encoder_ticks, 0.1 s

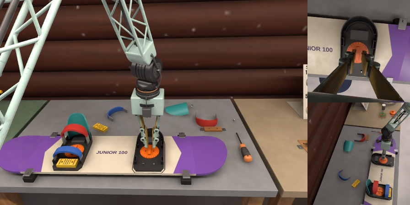R joints 28 37 119 2 24 -26, 621 -305 99, 1 0 -100, -6 -100 -1, 21. Torso joints 145. Camera -93 -367 717, 86 5 -51, 4 -100 -3
2363,2467,3397,2066,2321,1754,21,145

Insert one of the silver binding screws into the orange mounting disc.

2400,2472,3366,2172,2342,1774,21,145
